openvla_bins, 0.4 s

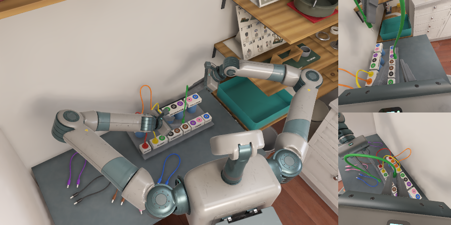R 100 -103 1584, -68 39 63, 13 -78 62, 13. L 30 49 1602, 52 1 86, 60 70 -38, 40. Base. Camera 1559, 3 -62 -78

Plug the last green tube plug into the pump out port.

128 128 128 128 128 128 0 150 123 152 127 128 128 76 128 128 128
